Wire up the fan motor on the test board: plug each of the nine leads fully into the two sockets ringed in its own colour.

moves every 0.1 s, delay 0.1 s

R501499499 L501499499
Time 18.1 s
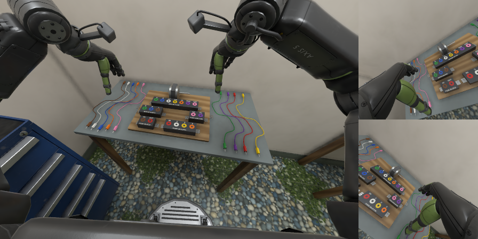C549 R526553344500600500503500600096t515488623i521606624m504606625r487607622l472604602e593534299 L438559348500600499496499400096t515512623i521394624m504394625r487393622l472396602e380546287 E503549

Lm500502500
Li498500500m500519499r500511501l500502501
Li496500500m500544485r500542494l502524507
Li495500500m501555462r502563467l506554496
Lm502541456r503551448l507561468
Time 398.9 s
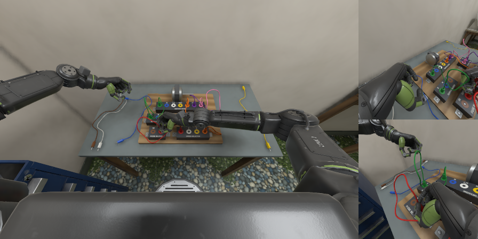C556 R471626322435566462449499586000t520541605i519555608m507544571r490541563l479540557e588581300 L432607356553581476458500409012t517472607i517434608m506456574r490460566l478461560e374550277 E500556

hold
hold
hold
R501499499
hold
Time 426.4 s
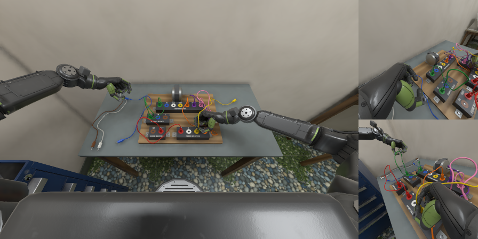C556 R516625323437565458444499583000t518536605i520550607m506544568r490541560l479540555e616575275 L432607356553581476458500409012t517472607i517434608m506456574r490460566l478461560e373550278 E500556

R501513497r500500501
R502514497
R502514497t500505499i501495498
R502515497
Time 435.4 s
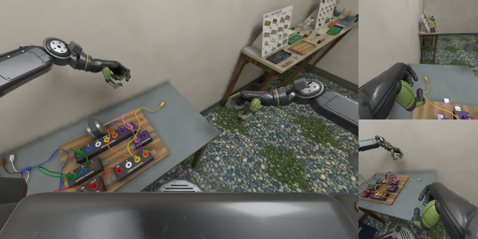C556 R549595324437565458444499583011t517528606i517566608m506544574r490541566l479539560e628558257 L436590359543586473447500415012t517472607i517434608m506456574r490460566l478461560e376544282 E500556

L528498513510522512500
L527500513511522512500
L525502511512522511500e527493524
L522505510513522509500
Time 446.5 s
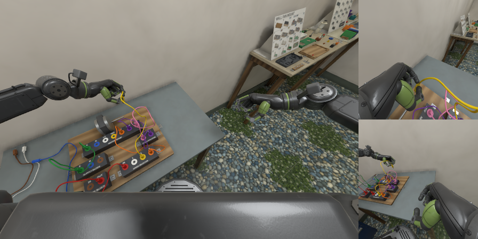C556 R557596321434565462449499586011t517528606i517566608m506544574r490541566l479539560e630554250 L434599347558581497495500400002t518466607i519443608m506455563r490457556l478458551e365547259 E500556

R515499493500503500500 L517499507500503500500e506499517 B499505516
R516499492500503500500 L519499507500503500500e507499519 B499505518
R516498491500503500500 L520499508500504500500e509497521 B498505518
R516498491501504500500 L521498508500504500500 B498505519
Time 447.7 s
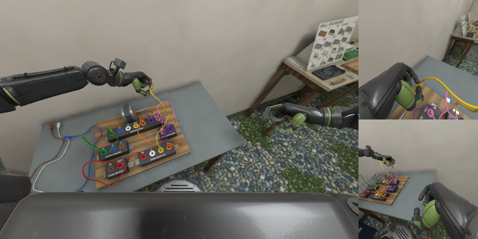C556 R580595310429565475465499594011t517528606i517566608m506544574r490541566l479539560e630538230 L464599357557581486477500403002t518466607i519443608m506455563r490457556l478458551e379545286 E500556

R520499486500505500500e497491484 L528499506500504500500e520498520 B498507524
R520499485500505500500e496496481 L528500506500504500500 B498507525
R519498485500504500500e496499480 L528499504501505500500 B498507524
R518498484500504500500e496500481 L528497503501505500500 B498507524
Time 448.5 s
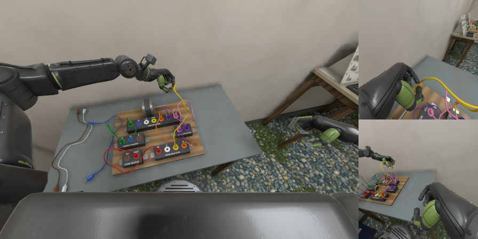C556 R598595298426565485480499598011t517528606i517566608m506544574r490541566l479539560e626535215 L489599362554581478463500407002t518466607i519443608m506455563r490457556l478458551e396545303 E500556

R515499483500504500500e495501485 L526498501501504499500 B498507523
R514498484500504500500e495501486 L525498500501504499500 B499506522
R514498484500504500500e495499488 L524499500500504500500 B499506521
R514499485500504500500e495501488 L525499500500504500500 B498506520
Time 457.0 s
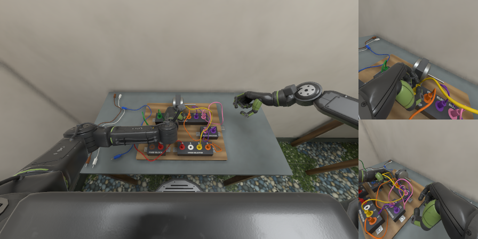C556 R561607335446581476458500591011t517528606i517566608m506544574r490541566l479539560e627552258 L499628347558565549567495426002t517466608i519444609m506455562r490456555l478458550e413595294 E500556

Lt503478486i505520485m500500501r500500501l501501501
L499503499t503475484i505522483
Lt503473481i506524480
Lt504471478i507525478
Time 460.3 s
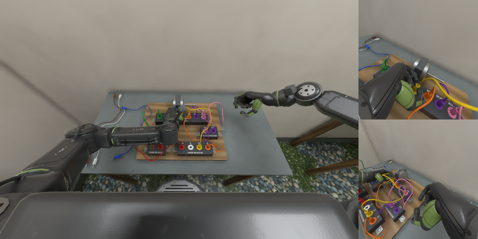C556 R561607335446581475458500591011t517528606i517566608m506544574r490541566l479539560e627552258 L499628346558565549567496426009t517470607i518436608m506457572r490460563l478460556e413596294 E500556

L498494501501501504500r500500502
L499495501501501503500r500500502l501500501
Ll501500501
Lr500500501
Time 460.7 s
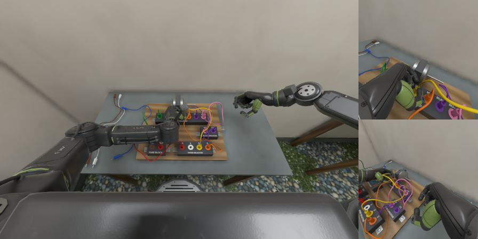C556 R561607335446581475458500591011t517528606i517566608m506544574r490541566l479539560e627552258 L499626347556567549566500425009t518470607i518436608m506457574r490460565l478460558e414594295 E500556

Ll500501501
Lt500498500i500502500
Lt500495500i500505500
Li500505500l501500501
Li500505500
Li501505500
Lt500499500i501505500
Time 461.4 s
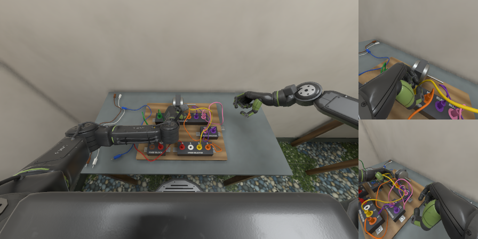C556 R561607335446581475458500591011t517528606i517566608m506544574r490541566l479539560e627552258 L499626347556567549566500425002t518466607i518441608m506457574r490460566l479461560e414594295 E500556

Lt500498500i501505500
Lt500497499i500505499
Lt500497499i500505499
Lt500496500i500501500
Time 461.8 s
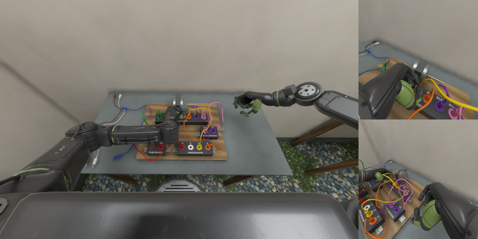C556 R561607335446581476458500591011t517528606i517566608m506544574r490541566l479539560e627552258 L499626347556567549566500425000t518464607i519447608m506457574r490460566l479461560e414594295 E500556

Lt500498499i500502499
Lt502487492i503512492m500500498r500500498l500500498
L499500499t503478484i505521483m500500497r500500497
Lt504474479i506525478m500500497l501500497
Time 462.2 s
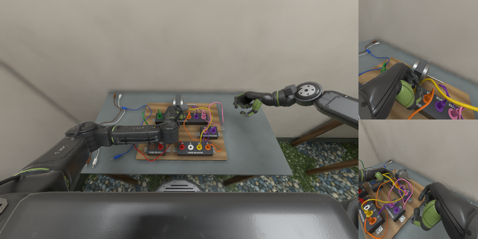C556 R561607335446581476458500591011t517528606i517566608m506544574r490541566l479539560e627552258 L499626347556567549566500425000t518463607i519447609m506457574r490460566l479461559e414594295 E500556

Lt504476482i506522481m500500497r500500497
Lt502480486i504519485m500500497r500500497l501499497
Lt501484490i503515489m500500497
Lt501487493i503513492m500500497r500500497l500500498
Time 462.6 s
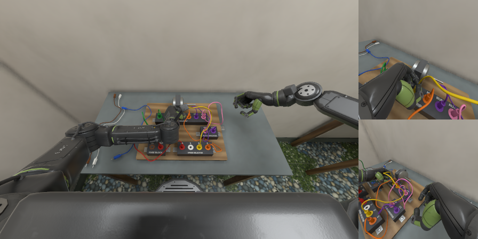C556 R561607335446581475458500591011t517528606i517566608m506544574r490541566l479539560e627552258 L499626347556567549566500425000t518461606i519449607m506457570r490460562l479460556e414594295 E500556

L499501499t501490495i502510494m500500497l500500498
L499503499t500493496i501507495m500499498r500499498
L499505499t500496498i501505497m500499500l500499500
L499507499i500504498m500500502r500499501l500500502
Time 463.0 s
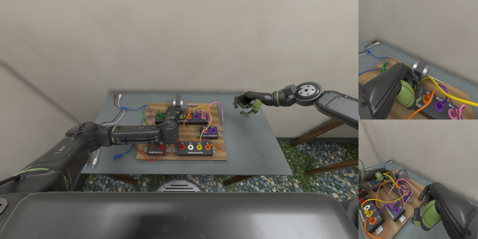C556 R561607335446581476458500591011t517528606i517566608m506544574r490541566l479539560e627552258 L499626347556567549566500425000t518461606i520449608m507456566r490460559l479460553e414595295 E500556

L498508499t499495498i499504498m500500503r500500503
L498509499i500505497m500500503l500501502
L499509499t500493498i501506497m500500502e502501500
L498511498t500493497e502501500
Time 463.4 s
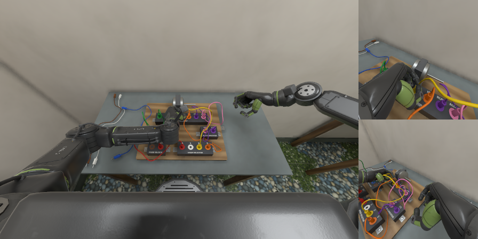C556 R561607336446581476458500591011t517528606i517566608m506544574r490541566l479539560e627552258 L499628347556566550566500425000t518462606i520449607m506456569r490459561l478460555e414595295 E500556

L498513498t500495499i501504499
L498515499m500500501r500500501l501500501
L497517499i499504499
L497519499
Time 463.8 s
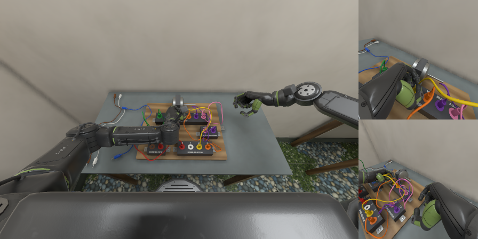C556 R561607336446581476458500591011t517528606i517566608m506544574r490541566l479539560e627552259 L499628348556565550566501425000t519462605i521449607m507456570r490459562l478461556e414595295 E500556

L499500501500500500500
hold
hold
hold
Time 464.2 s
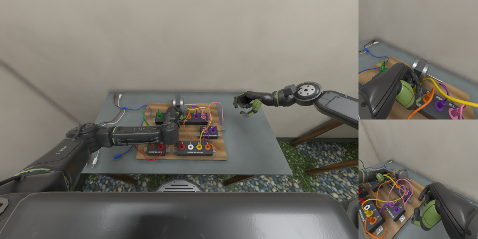C556 R561607336446581475458500591011t517528606i517566608m506544574r490541566l479539560e627552258 L499627348556566550566501425000t518462606i519449608m507456570r490459563l479461557e414595295 E500556

hold
hold
L499499499
hold
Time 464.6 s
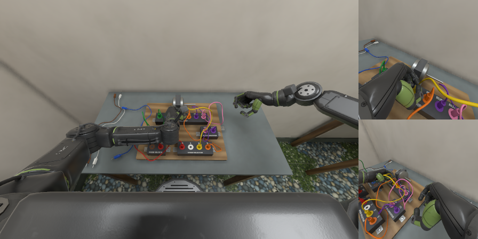C556 R561607336446581476458500591011t517528606i517566608m506544574r490541566l479539560e627552258 L499627348557565551566501425000t518462606i519449608m507456570r490459563l479460557e414595295 E500556

hold
hold
L499499499i501505497
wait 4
Lt500498498i500501498m500500501r500500501l500500501
Lt500504500i499493499m500500502r500500502l500500502
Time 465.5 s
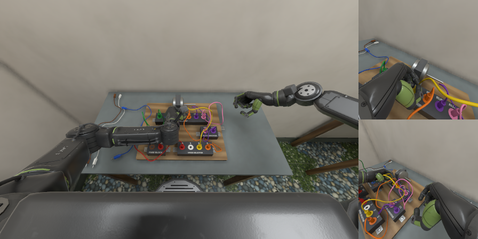C556 R561607335446581475458500591011t517528606i517566608m506544574r490541566l479539560e627552258 L499627347556565550566501425000t518462607i519449608m507456571r490459563l479461557e414595294 E500556

Lt500509502i498487500m500500503
Lt500510501i498487500r500500502l500500502
hold
Lt500503499m500500501
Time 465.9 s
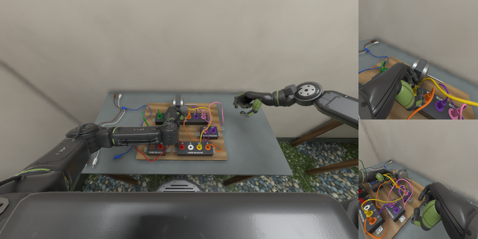C556 R561607335446581475458500591011t517528606i517566608m506544574r490541566l479539560e627552258 L499627347556565550566501425010t518471607i518436608m507456573r490459565l479461559e414595294 E500556

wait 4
L499498499
L499497499
L497491498
L493483495
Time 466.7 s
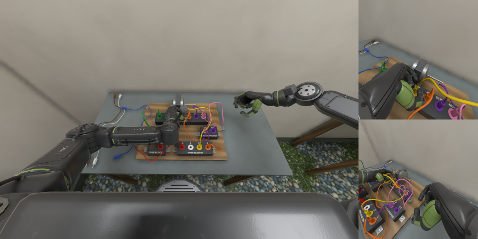C556 R561607335446581475458500591011t517528606i517566608m506544574r490541566l479539560e627552258 L499627347557565550566501425012t518472607i517434608m507456574r490459566l479461560e414595294 E500556

L489472493498501502500
L487463492496503504500e488479510
L486455493494506507500e487469515
L485449495492509511500e487462517
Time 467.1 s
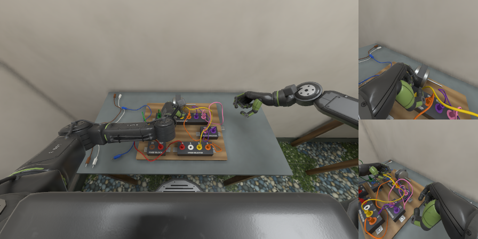C556 R561607335446581475458500591011t517528606i517566608m506544574r490541566l479539560e628552258 L496616345556568547564500424012t518472607i517434608m507456574r490459566l479461560e410590296 E500556

L480450497489512515500e485457515
L473455501488515518500e481454510
L463467505488516520500e474457501
L453478508488516520500e470462492
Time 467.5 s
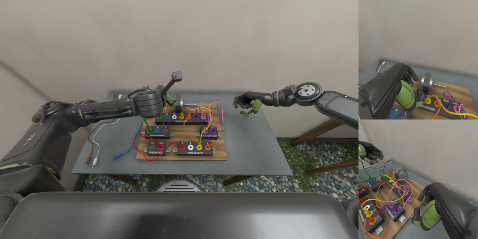C556 R561607335446581475458500591011t517528606i517566608m506544574r490541566l479539560e627552258 L486596343546585527550500413012t518472607i517434608m507456574r490459566l479461560e403572302 E500556

L445488512490515520500e467470484
L440496515492515521500
L439503516493516522500
L439509517494516522500
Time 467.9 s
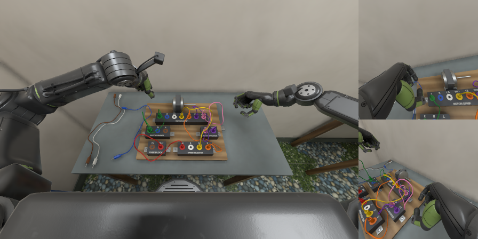C556 R561606335446581476458500591011t517528606i517566608m506544574r490541566l479539560e628552258 L463590348521598504529498404012t518472607i517434608m507456574r490459566l479461560e389559296 E500556

L442517518496515522500
L446524517497515521500
L451533517498515521500e491502489
L456541518500515522500e494505492
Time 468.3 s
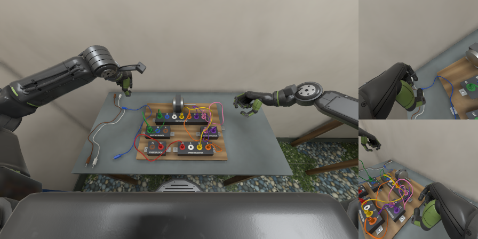C556 R561607335446581476458500591011t517528606i517566608m506544574r490541566l479539560e628552258 L436598355489599495507496400012t518472607i517434608m507456574r490459566l479461560e381556288 E500556

L462547518501515522500
L468552517502516522500
L477552515503515520500
L483551512504513517500
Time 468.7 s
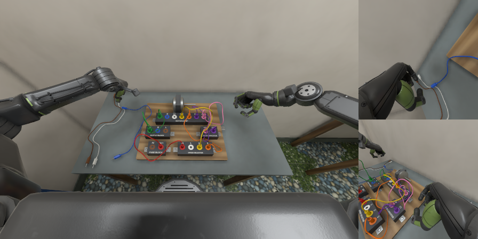C556 R561607335446581476458500591011t517528606i517566608m506544574r490541566l479539560e628552258 L417617363457590501485494401012t518472607i517434608m507456574r490459566l479461560e380561286 E500556

L489543508504510513500
L493535504503507509500e507513503
L496523502502504505500
L499511501
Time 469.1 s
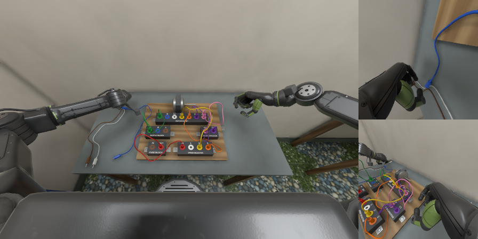C556 R561606335446581476458500591011t517528606i517566608m506544574r490541566l479539560e628551257 L411637368440579512472493404012t518472607i517434608m507456574r490459566l479461560e383568287 E500556

L501505499
hold
hold
hold
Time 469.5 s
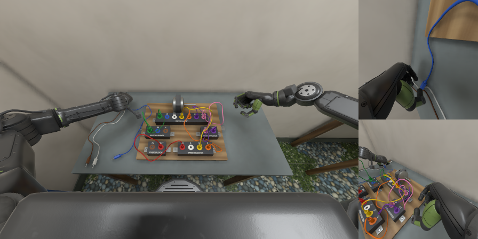C556 R561607335446581476458500591011t517528606i517566608m506544574r490541566l479539560e628552257 L410640368439578513470493405012t518472607i517434608m507456574r490459566l479461560e384570287 E500556

hold
L500500499
L501502499501498502500
L502504499501496503500
L502505498501495503500
L501505498501496502500
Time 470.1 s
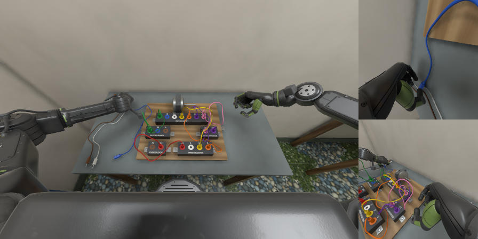C556 R561607335446581475458500591011t517528606i517566608m506544574r490541566l479539560e628552258 L411641368436576512474493404012t518472607i517434608m507456574r490459566l479461560e386571288 E500556

L500505499500498501500
L500504499
L500504499
L499505499
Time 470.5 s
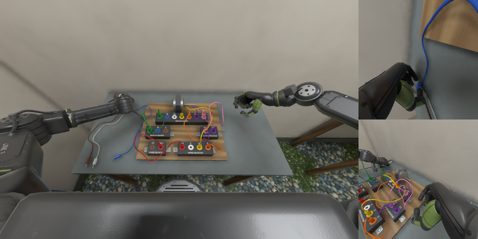C556 R561607335446581475458500591011t517528606i517566608m506544574r490541566l479539560e628551257 L411644368435575510477493403012t518472607i517434608m507456574r490459566l479461560e388573289 E500556

L499505499
L500505499
L499499499
hold
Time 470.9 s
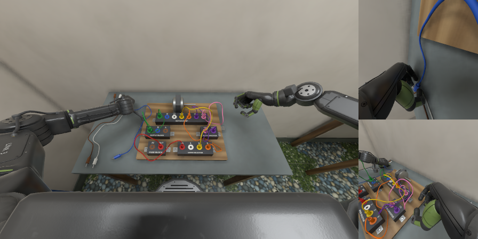C556 R561607335446581476459500591011t517528606i517566608m506544574r490541566l479539560e628552258 L411645368435575510477493403012t517472606i517434607m507456574r490459566l479461560e388574290 E500556

hold
hold
hold
hold
L498500500t500495500i500505500
